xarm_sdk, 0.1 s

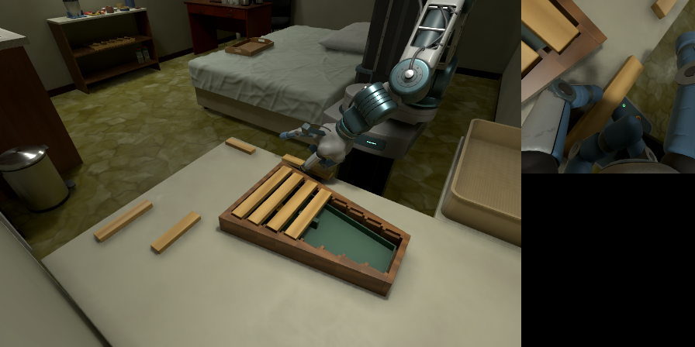R 398 -2 28, 3 -54 -84, -100 -6 0, 23, tips 0 -22 159, 107 0 151, 0 20 159, 23 0 98. Base. Camera 973 308 507, -59 -51 -63, -64 76 -1
arm.set_servo_cartesian([397.8, -1.8, 28.2, 179.8, -32.6, -86.6])
arm.set_gripper_position(123)
arm.move_thumb(0.0, -22.4, 158.5)
arm.move_index(106.6, 0.0, 150.6)
arm.move_middle(0.0, 19.8, 159.1)
arm.move_ring(23.5, 0.0, 98.1)
base.move(0.0, 0.0, 0.0)

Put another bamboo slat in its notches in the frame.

arm.set_servo_cartesian([397.7, -1.8, 27.9, 179.8, -32.6, -86.7])
arm.set_gripper_position(44)
arm.move_thumb(0.0, -15.0, 155.5)
arm.move_index(106.1, 0.0, 150.6)
arm.move_middle(0.0, 8.8, 154.2)
arm.move_ring(23.4, 0.0, 98.1)
